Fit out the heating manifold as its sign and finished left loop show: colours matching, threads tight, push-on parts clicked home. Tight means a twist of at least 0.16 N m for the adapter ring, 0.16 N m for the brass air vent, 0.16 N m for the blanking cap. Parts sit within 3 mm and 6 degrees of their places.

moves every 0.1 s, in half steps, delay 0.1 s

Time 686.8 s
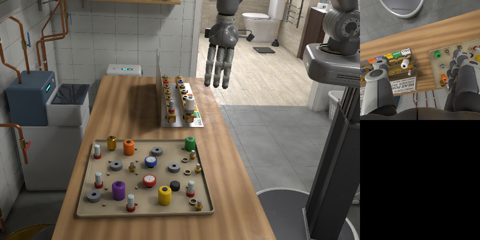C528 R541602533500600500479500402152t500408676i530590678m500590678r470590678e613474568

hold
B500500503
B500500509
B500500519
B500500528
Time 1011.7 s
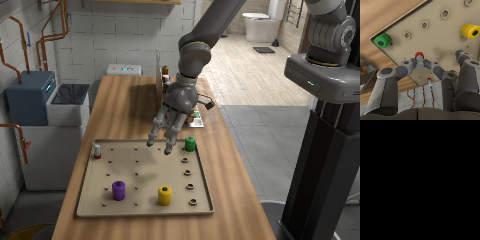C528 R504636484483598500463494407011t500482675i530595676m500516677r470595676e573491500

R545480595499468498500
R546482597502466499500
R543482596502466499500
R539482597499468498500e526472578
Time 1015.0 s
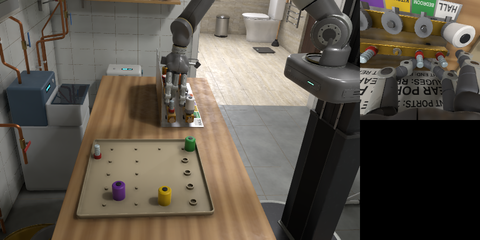C528 R498643574486599490519493402011t500482675i530595676m500516677r470595676e567496568

R500512500t500524488m500461478
R500524500t500526488m500460477
R500528500t500526487m500459476
R502532499t500525488
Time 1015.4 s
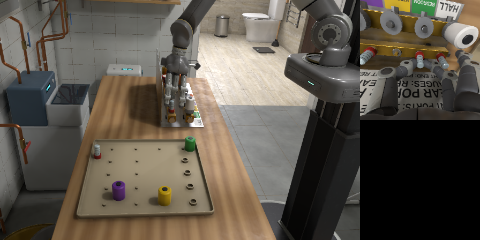C528 R498644574486599490519493402010t500483674i530595676m500516677r470595676e566497568

R502534499
R501530498
R501520498
R501508498
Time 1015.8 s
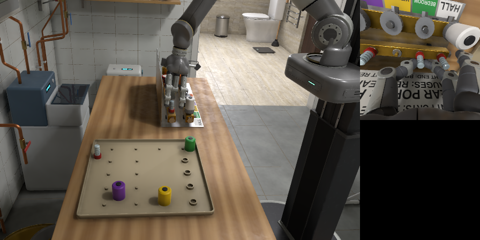C528 R498645574485598491519493402010t500483674i530595676m500517676r470595676e566498569

R501502498
R499496498
R499496498
R499496498t500526487m500460477
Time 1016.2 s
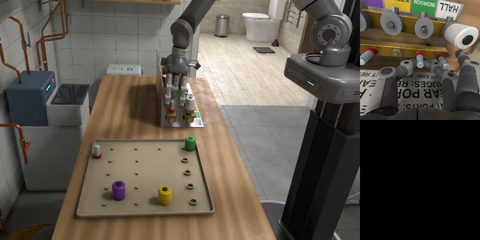C528 R498644574486599490519493402011t500482675i530595676m500516677r470595676e567497569

Re497496490
hold
hold
Rt500520491m500468484
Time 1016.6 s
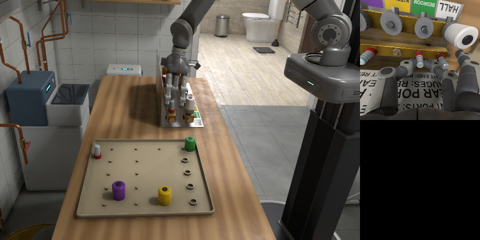C528 R498644574486599490519493402011t500482675i530595676m500516677r470595676e566497567

R499494498t500507497m500489496
Rt500499500m500501500
Rt500498500m500502500
Rt500498500m500503500
R500498500t500498499
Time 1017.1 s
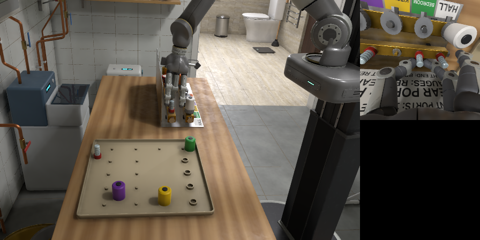C528 R498644573486599490519493402016t500479675i530595676m500518678r470595676e566497567

Rt500500499m500501499
R501494502t500490500i500511494m500509500r500511494
R500486500i500517491m500510501r500517491
R500468492t500492501i500520488r500517490
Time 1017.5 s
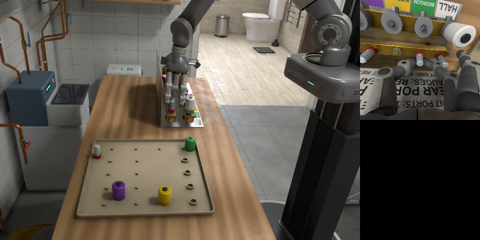C528 R498642574486599490519493402026t500474675i530600674m500524677r470600673e567496567

R500450479t500496501i500516489r500515490
R508446452501500502500i500513490m500502500r500513490
R522456420i500509493r500510492
R529468402499502504500t500499500r500507495
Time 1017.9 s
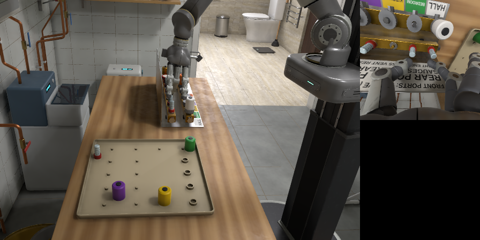C528 R499632566485598490519493402038t500469676i530621660m500529678r470620661e571490563

R527476396499502504500i500502498
R516482395499500504500
R499486394i500501499
R477494396499500502500i500503497
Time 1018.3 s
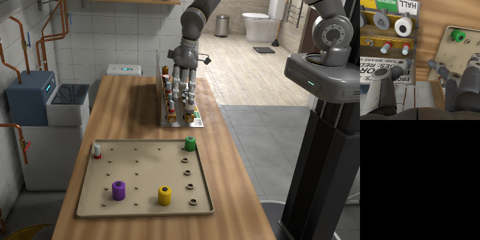C528 R504627543481598490518494402039t500468676i530622660m500530678r470625657e577482551

R456500403499502504500
R436508413499502504500
R423512425499500504500
R415516432499500504500
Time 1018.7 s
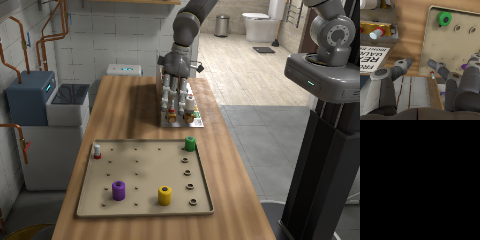C528 R493628522479597490517494402039t500468676i530622659m500530678r470625657e572484538

R412516437499500504500i500504496e453546454
R413516439499500504500
R411516439500500506500
R411516439498502507500
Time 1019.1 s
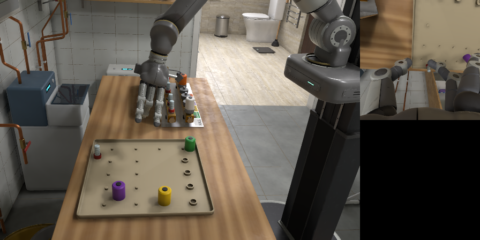C528 R474632508477597490517494402039t500468676i530622659m500530678r470625657e561494528

R411518439500502506500
R411526441500500506500
R412534443
R420544455499500504500
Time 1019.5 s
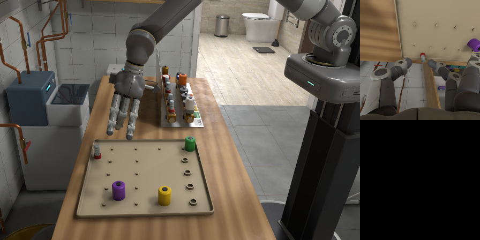C528 R454637494474596490516494402039t500468676i530622659m500530678r470625657e551509520

R431550466
R450548480
R468540491
R485526498
